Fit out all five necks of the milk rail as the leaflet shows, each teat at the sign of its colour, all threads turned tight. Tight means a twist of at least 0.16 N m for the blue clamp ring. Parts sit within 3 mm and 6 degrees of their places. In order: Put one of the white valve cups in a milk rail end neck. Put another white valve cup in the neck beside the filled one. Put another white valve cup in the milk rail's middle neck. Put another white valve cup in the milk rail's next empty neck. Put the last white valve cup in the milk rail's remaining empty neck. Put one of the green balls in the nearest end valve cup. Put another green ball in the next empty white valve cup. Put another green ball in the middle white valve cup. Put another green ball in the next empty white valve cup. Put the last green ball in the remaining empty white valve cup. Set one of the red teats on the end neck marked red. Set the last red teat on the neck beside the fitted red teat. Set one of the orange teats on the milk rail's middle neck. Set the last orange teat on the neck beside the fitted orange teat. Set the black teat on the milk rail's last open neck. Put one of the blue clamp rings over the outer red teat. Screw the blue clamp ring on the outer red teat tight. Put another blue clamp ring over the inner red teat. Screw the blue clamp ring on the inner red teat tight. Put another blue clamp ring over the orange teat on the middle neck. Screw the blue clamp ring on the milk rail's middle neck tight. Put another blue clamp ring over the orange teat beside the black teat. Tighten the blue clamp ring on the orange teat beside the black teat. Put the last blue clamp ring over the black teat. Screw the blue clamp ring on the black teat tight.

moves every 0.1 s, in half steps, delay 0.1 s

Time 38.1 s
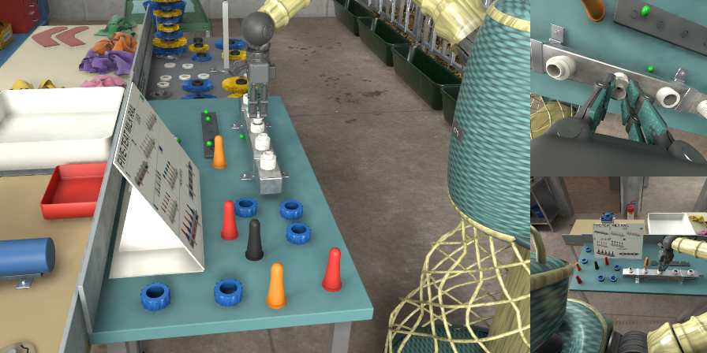C530 R498647604500600500487500599022e582543676

R500518500e494506501
R502516498e496506500
R502512498
hold
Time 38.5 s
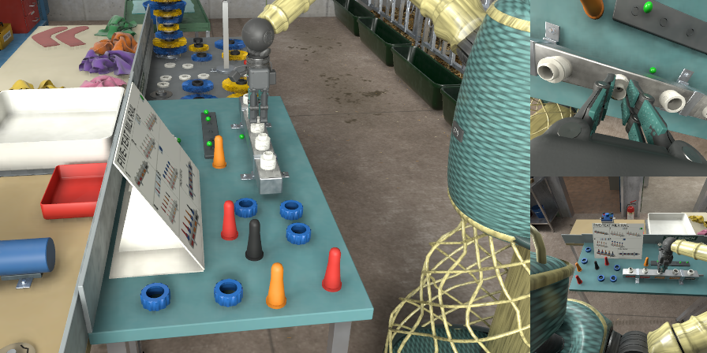C530 R498650604500600500487500599022e581544676

hold
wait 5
R500498498500502500528
hold
hold
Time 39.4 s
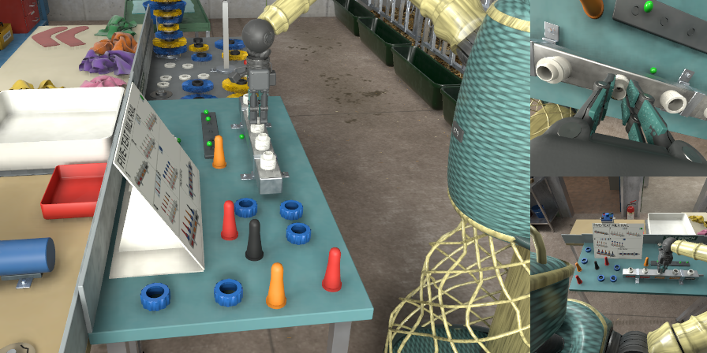C530 R498650604500600500487500599034e581544676

R500498498
R498484498
R492470501500498500500
R464468503
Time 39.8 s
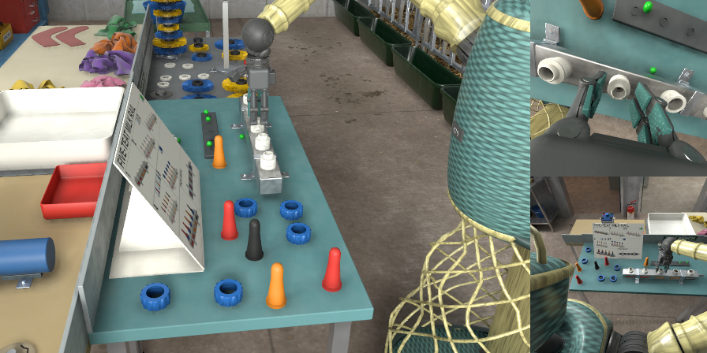C530 R498648604500600500487500599050e582542676

R432478504502496500500e464492475
R398496507502494500500e438500462
R379514511500492500500e423508451
R373524512500492500500e417516445
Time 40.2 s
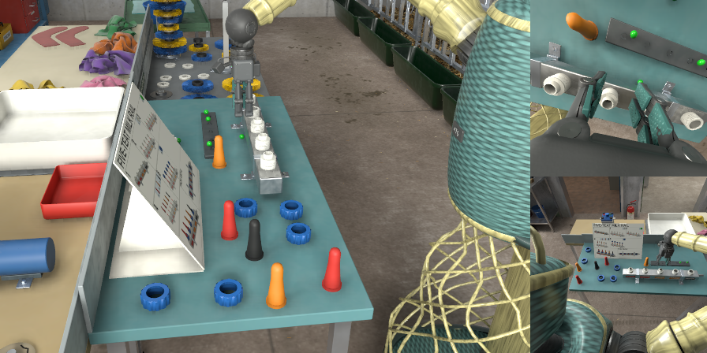C530 R480645606501600500484500599050e569542667

R374528510500492502500e416524443
R376532509500492502500e418534443
R379534511500492502500e420542441
R388534510500492504500e429544444
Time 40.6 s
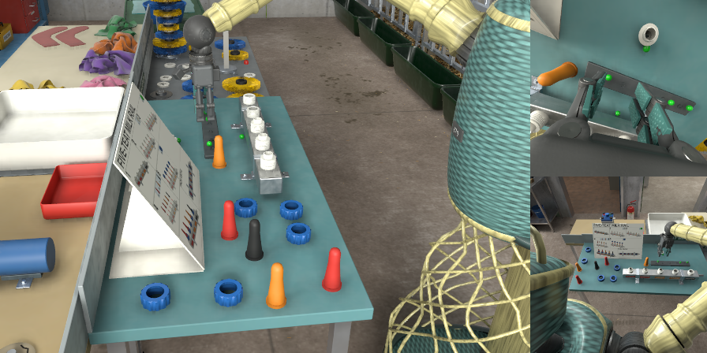C530 R453651609502600500477501597050e550550654

R406532509500492504500e439544451
R436528506
R462522504
R482514502502498502500
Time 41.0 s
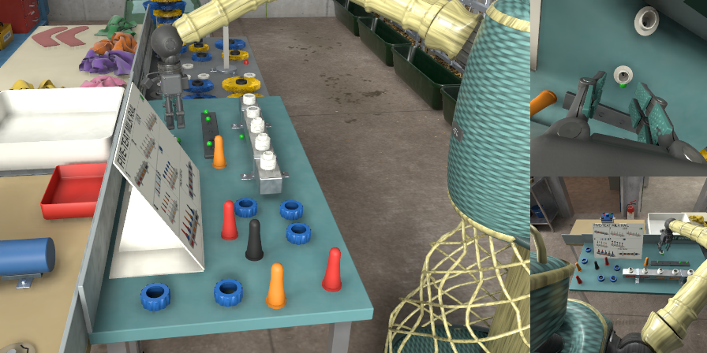C530 R435658610501600500473501596050e540557646

R494506501
hold
R500500498500500502500
R500498498
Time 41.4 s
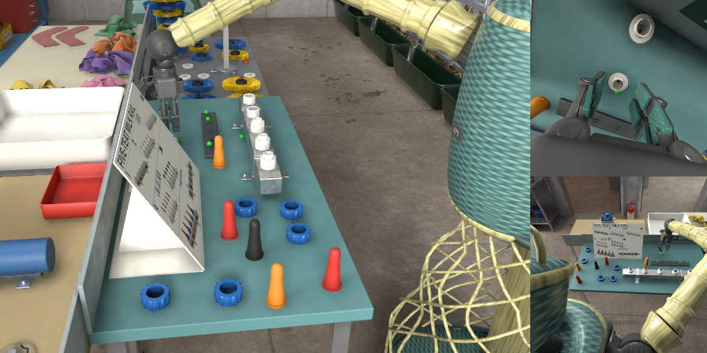C530 R433659611501600500472500596050e539558645

hold
hold
hold
R500510498
R500522496
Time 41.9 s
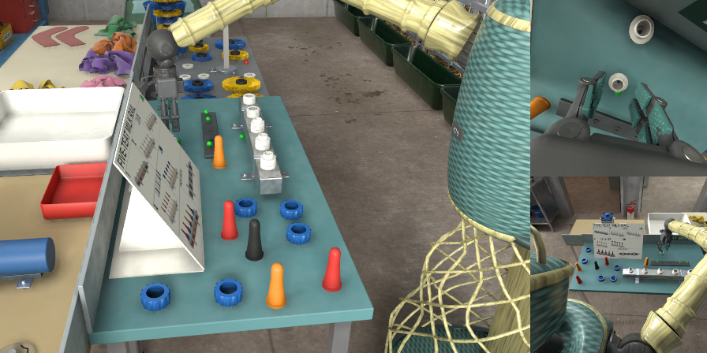C530 R433660610500600500472500596050e539558645

R500532498
R500532498
R500522498
R502514498500500500467
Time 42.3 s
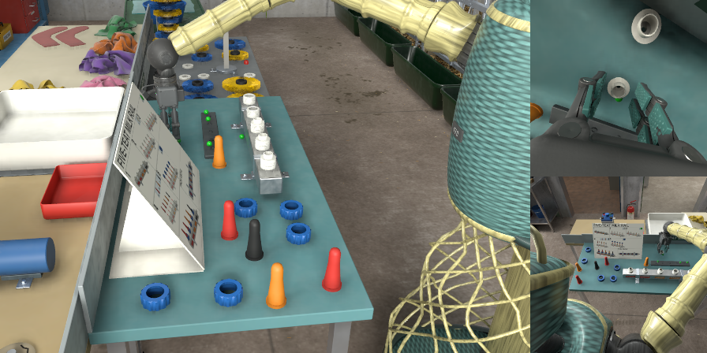C530 R432667610500600500472500596050e537561644

R502506500
hold
hold
hold
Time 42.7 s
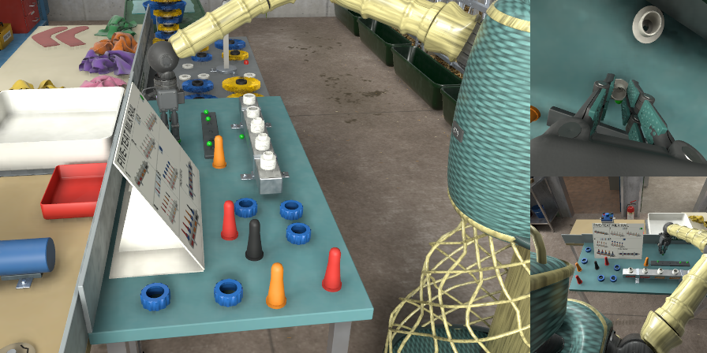C530 R433668610500600500472500596022e537561644

hold
R506486501500500500493e509498511
R516470504500500500504
R543456514500502500500
R571448526500506500500
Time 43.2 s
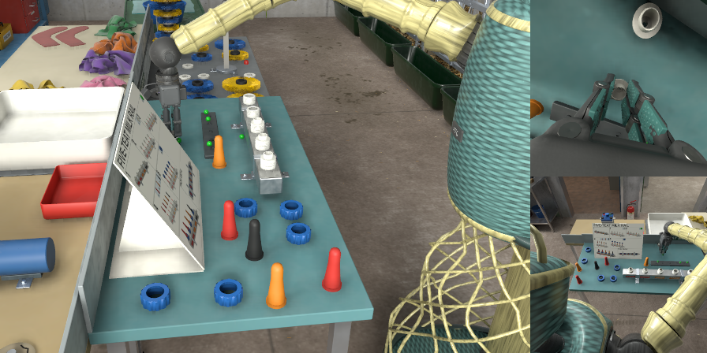C530 R437662612500600500473500596022e542557648

R589446532500508500500e579458571
R600448537500508498500e587464574
R602452539500508498500e591468572
R604454537500508498500e595476570
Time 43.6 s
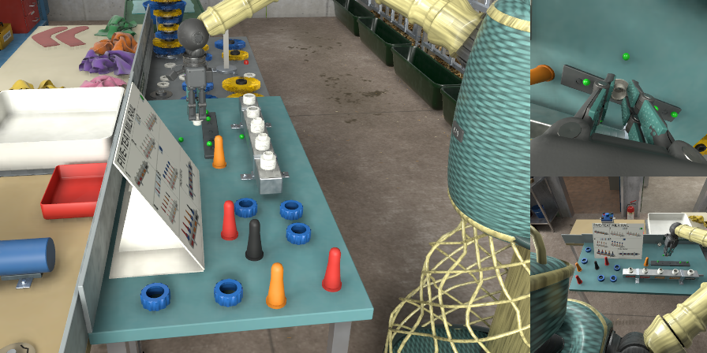C530 R458651620499600500479500598022e561549664

R604454537500508498500e596484565
R600458537500508498500e596494561
R587468532500508496500e585502552
R573478525500506496500e568508540
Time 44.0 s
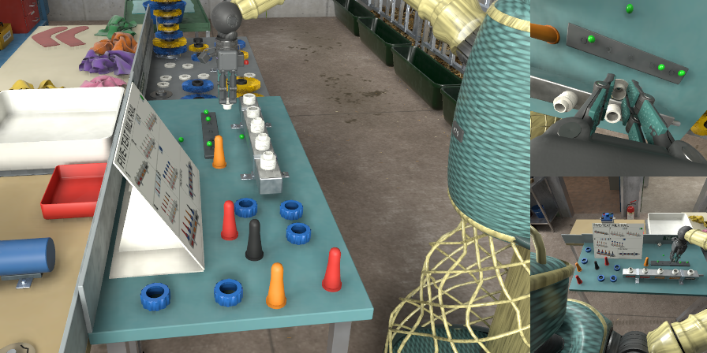C530 R479642627499600500485500599022e582547678

R550488517502504498500e547508528
R531498511
R516502505500502498500
R506502501
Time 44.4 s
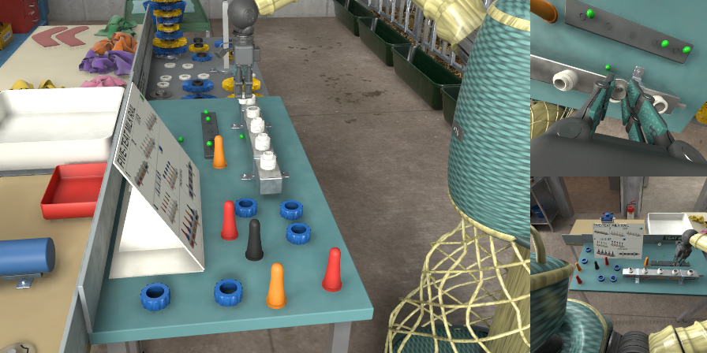C530 R487641630500600500487500599022e590549683

hold
hold
hold
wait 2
R516500501
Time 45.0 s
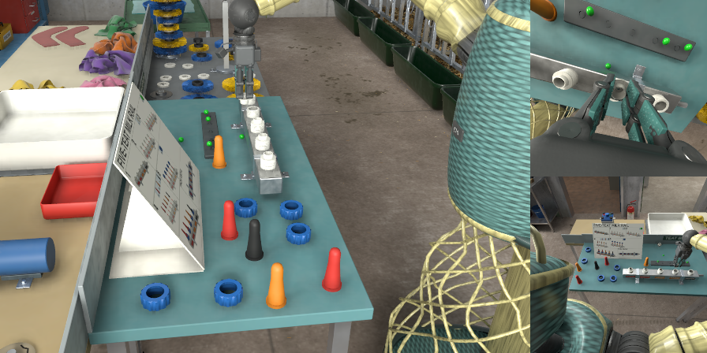C530 R488642631500600500487500599022e590549683

R530502503
R534506503
R526508502
R514512501
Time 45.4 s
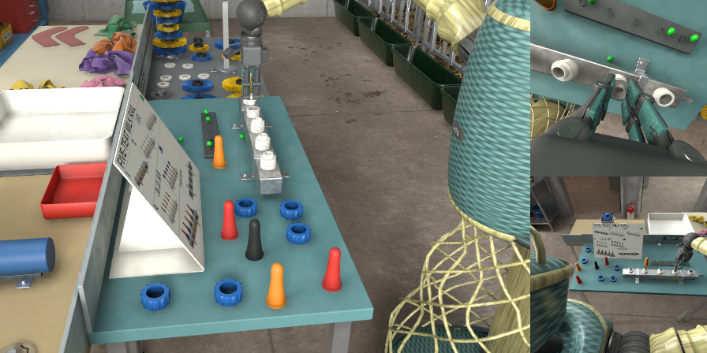C530 R494643631500600500487500599022e596551686

R506514499
R502514498
R502516498
R502518500
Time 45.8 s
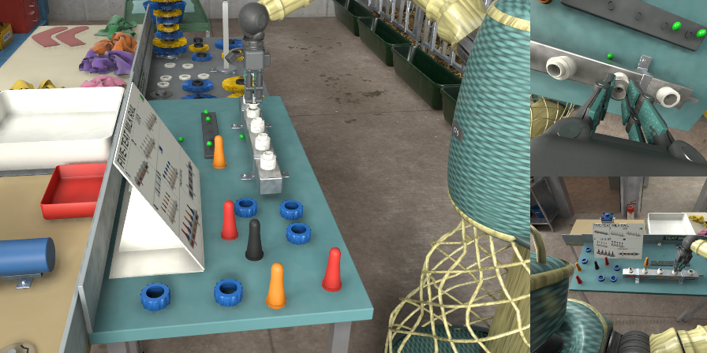C530 R495646631500600500487500599022e595552686

R500518500e494512501
R500518498
R500512498
hold
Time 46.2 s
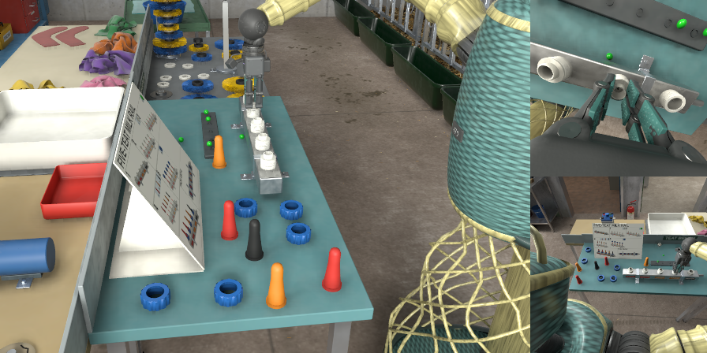C530 R495650632500600500487500599022e594554686

hold
R502500498500500500528
hold
hold
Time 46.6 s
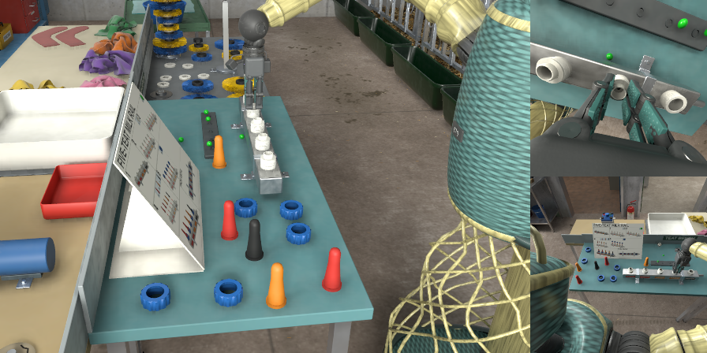C530 R495650631500600500487500599043e594554686

R500496500
R498484498
R494472497
R471468489
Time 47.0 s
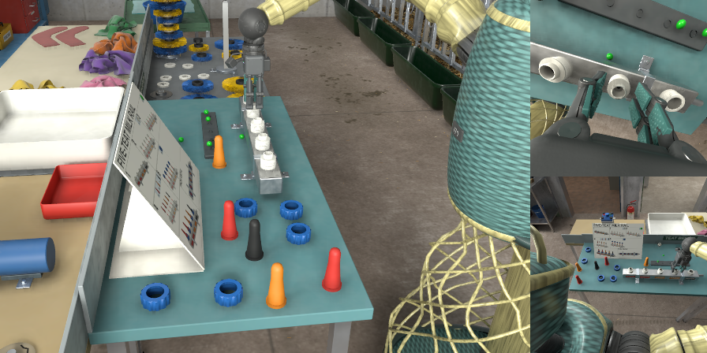C530 R494647631500600500487500599050e594552686

R442474481
R411488472e419470449
R390502466e398482437
R384510462e393492432
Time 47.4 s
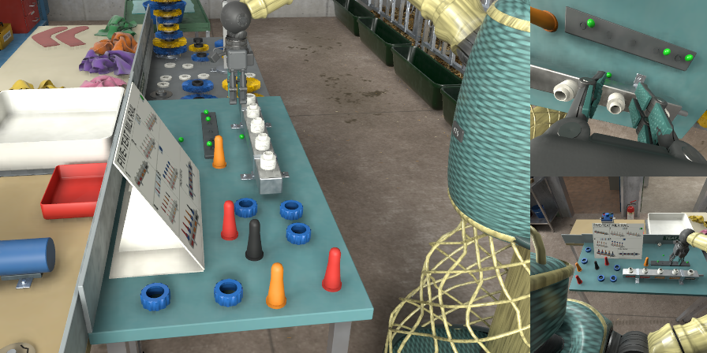C530 R476644626501600500487500599050e578546675

R384516463e397498427
R384518463e399510425
R384520465e405520425
R384522465e406530422
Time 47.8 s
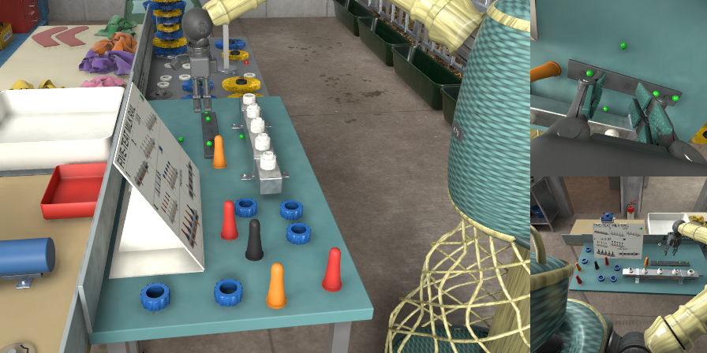C530 R450648618501600500487500599050e555548658

R384524465e410538418
R386526464e416544415
R388526466e417552411
R403526471e430554418
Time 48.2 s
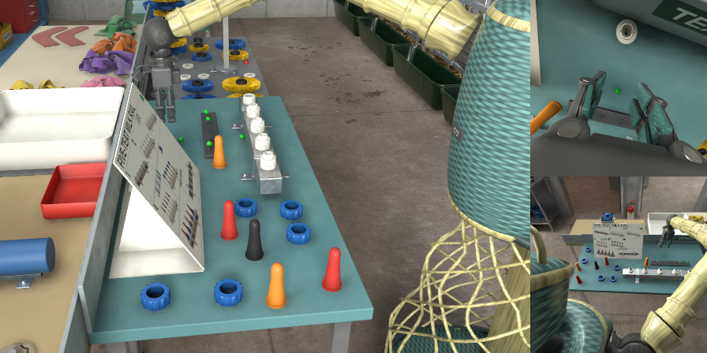C530 R425654610501600499487501599050e535558639

R421526475e445552429
R446520485
R469516493
R486508497
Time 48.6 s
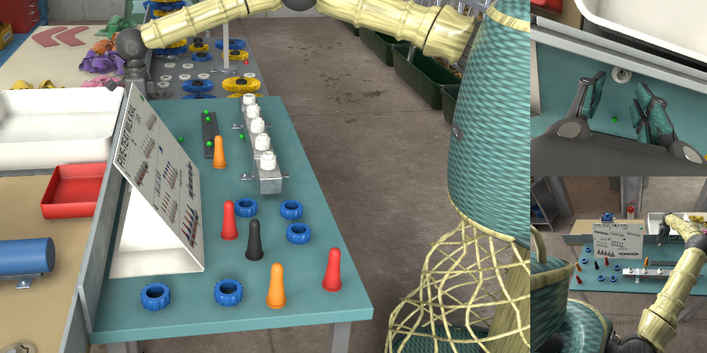C530 R412659606501600500487500599050e526568626

R494504499
hold
hold
hold
hold
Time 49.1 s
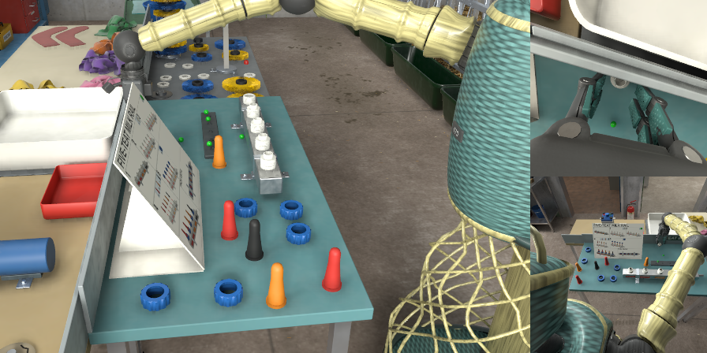C530 R411659606500600500487500599050e525569625

hold
hold
hold
R502498500
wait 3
R496502498
R492506499
R490514499
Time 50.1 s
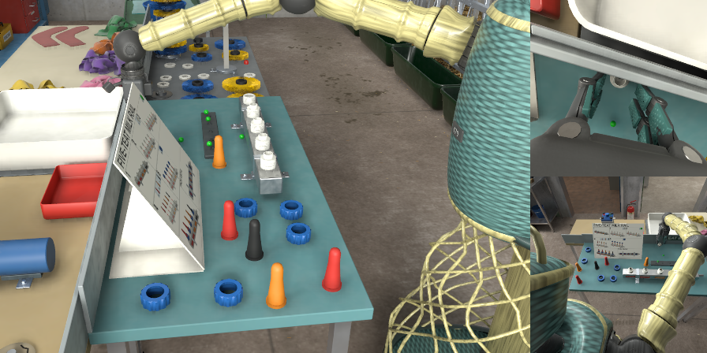C530 R411660606500600500487500599050e524569625

R492520499
R496522498
R498522498
R500518498
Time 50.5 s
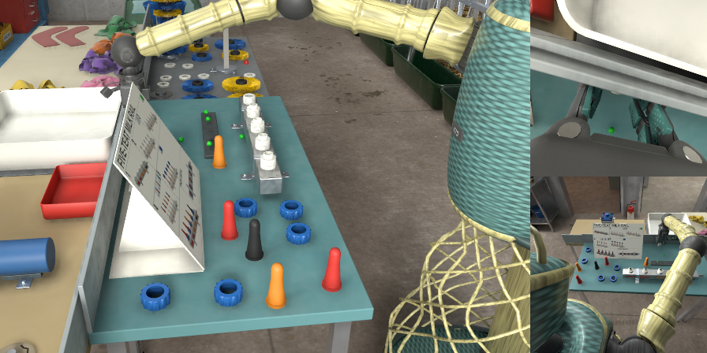C530 R409664606500600500487500599050e523573623

R502514498
R502508498
R500506498500500500467
hold
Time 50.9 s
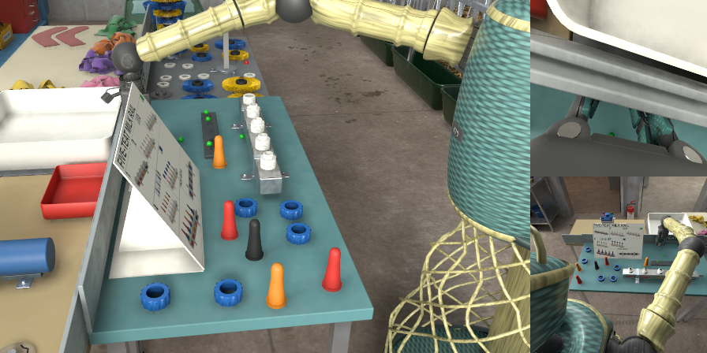C530 R409667606500600500487500599050e523574622

hold
hold
hold
hold
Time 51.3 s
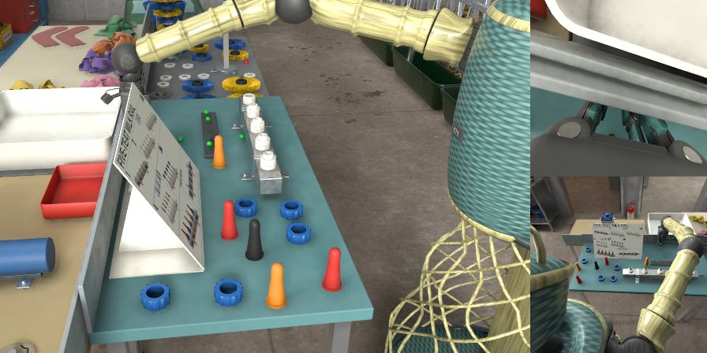C530 R409667606500600500487500599022e523574622

R506486503500500500493
R517470510500500500504
R545458530e538454559
R573456549e558444589
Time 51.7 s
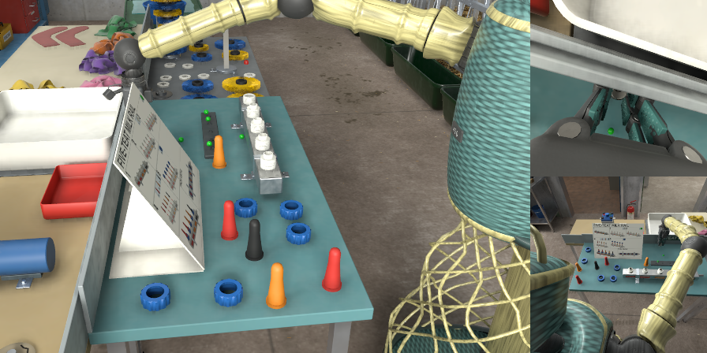C530 R414662609500600500487500599022e527568629

R588458562e572446600
R594462566
R598466565500500498500
R601466567e589462588
